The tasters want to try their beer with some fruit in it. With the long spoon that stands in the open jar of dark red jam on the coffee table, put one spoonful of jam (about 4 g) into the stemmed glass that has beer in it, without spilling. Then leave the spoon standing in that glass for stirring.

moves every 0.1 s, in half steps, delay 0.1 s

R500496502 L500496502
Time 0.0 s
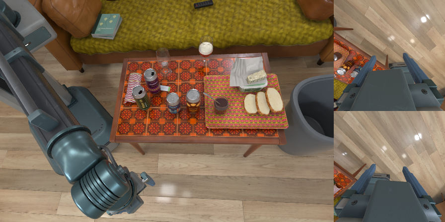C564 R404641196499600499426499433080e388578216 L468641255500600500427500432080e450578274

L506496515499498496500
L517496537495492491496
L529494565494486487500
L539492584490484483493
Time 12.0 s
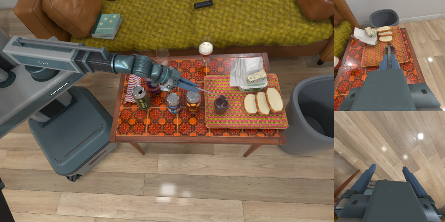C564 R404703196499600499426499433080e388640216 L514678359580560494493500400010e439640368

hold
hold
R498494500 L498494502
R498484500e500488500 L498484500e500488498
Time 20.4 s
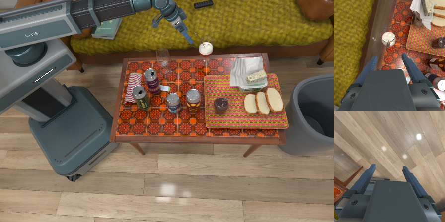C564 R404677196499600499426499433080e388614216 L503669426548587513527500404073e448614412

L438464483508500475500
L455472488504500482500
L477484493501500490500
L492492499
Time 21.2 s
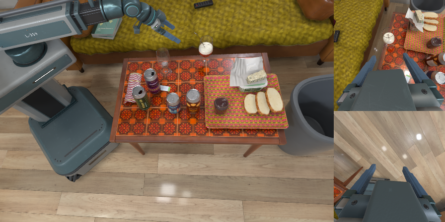C564 R404677196499600499426499433080e388614216 L493664423560579517527500404080e431614408

hold
hold
hold
hold
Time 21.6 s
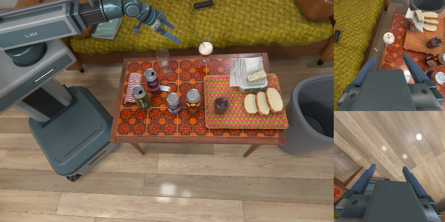C564 R404677196499600499426499433080e388614216 L493664423559579517527500404080e431614408

hold
hold
hold
hold
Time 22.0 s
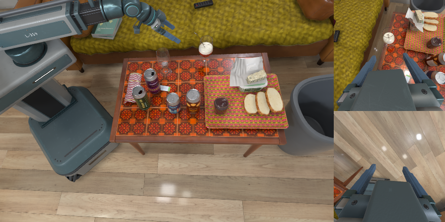C564 R404677196499600499426499433080e388614216 L493664423559579517527500404080e431614408

hold
hold
hold
hold
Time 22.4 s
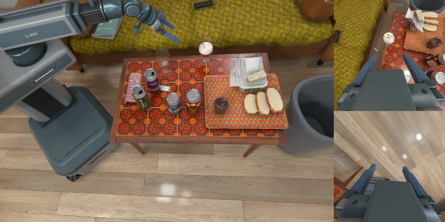C564 R404677196499600499426499433080e388614216 L493664423559579517527500404080e431614408

hold
hold
hold
hold
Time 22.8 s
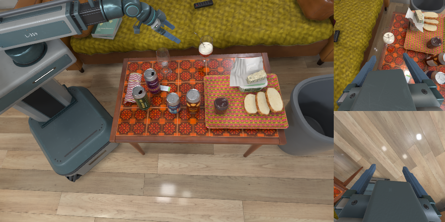C564 R404677196499600499426499433080e388614216 L493664423559579517527500404080e431614408

done
